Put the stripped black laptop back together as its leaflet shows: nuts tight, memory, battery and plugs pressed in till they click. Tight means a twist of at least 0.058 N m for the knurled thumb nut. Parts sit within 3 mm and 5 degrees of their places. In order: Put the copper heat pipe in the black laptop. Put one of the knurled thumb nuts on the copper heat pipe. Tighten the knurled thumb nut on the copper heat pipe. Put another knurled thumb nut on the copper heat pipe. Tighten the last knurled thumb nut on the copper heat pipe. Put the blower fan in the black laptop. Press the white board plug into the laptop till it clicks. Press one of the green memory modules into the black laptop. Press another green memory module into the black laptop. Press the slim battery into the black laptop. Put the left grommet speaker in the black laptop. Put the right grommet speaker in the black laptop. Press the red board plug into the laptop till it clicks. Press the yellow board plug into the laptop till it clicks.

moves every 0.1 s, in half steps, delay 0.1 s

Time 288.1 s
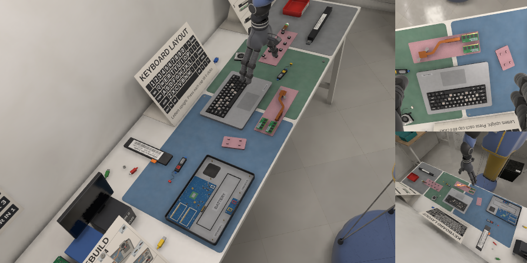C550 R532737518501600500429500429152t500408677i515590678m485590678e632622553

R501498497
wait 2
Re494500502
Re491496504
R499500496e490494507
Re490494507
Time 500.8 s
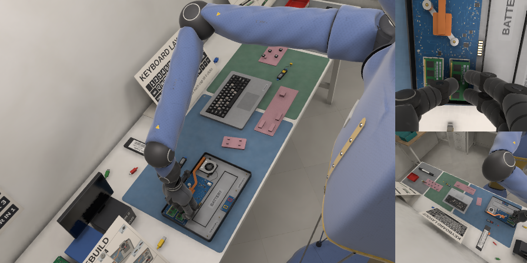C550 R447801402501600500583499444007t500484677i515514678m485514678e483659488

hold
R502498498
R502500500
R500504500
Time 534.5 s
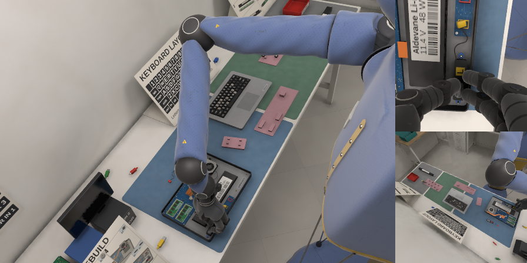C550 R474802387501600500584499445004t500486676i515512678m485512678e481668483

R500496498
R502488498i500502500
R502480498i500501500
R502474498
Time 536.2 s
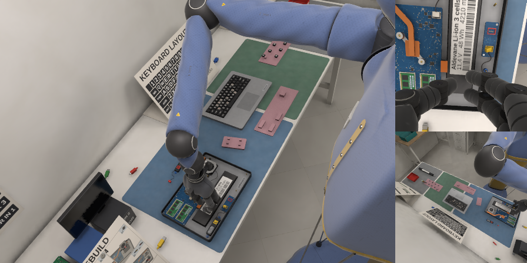C550 R464790408500600500584499446010t500483677i515516678m485515678e490656501

R454496607500498500500
R453496607502496500500e544482559
R452496607e541478551
R452498607500498502500e542486547
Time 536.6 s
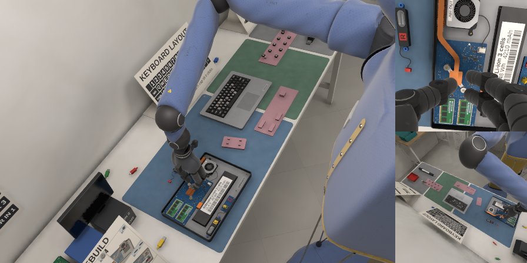C550 R453790433501600500586499448010t500483677i515516678m485515678e500651515

R455500606500498502500
R455498604500498502500
R460506589
R473530562502498502500
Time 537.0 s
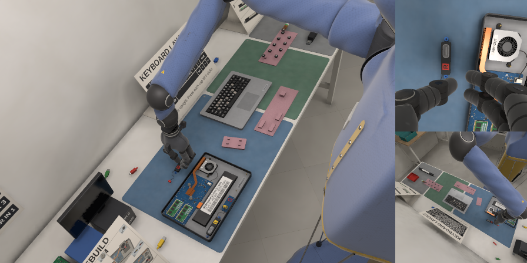C550 R444791453500600499586499449010t500483677i515516678m485515678e507650522

R486538533
R496534509e493522495
R500522498
hold
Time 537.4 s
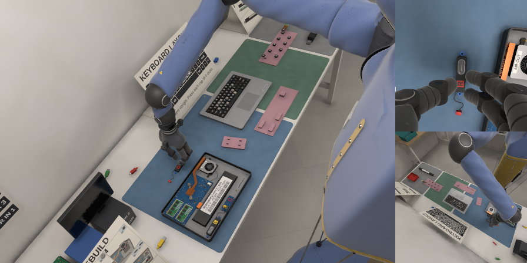C550 R441799460500600500587500450010t500483677i515516678m485515678e508654523

hold
hold
hold
R502508498
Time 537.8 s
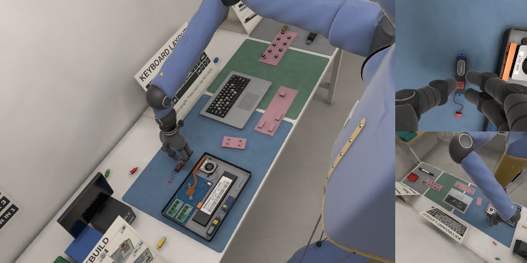C550 R442799460500600500587500450010t500483677i515516678m485515678e508654523

R502520498
R502524498
R500520500
R502516500
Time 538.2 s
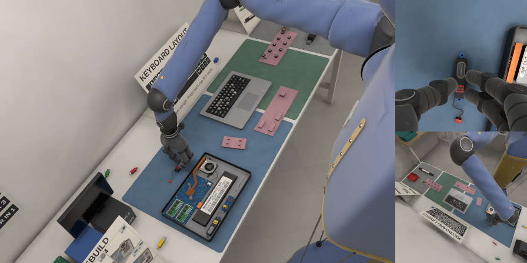C550 R441804460500600500587500450010t500483677i515516678m485515678e507658523

R504510497
R502504498
hold
hold
Rt500501500i500495500m500499500
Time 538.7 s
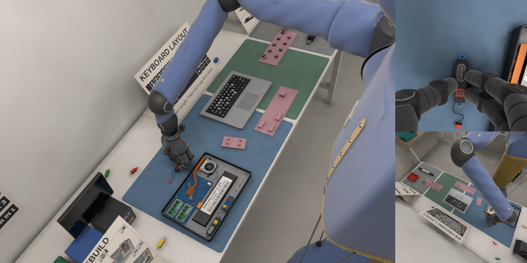C550 R442806460500600500587500450010t500483677i515515678m485516678e507659522

hold
Ri500498500
Rt500505498i500497498m500496498
R502496498t500506498m500495498
R502490498t500506498i500496498
R502480498i500497499m500497499
